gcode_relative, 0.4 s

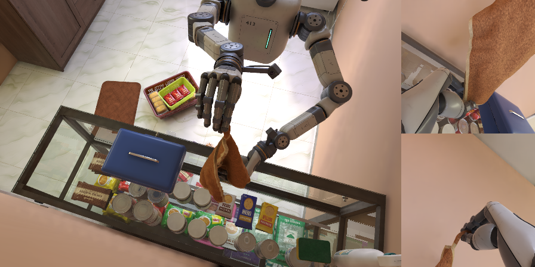R 688 6 1479, 98 8 -17, 18 0 98, 0, tips 15 41 125, 21 52 126, 5 45 125, -13 47 121, -28 49 109. L 648 3 1061, 25 -95 -16, -97 -25 0, 0, tips 15 -39 125, 22 -50 126, 6 -48 125, -12 -47 122, -28 -49 109. Camera 911 46 1949, -38 -14 -91, -29 96 -3

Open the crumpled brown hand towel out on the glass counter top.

T1 G91 G1 X-5.0 Y-2.0 Z-5.2 A0.0 B0.5 C0.0 S0.5
T2 G91 G1 X-3.8 Y8.2 Z4.3 A2.0 B1.0 C1.0 S0.0
T2 M100 (middle) 0.2 1.0 -0.8
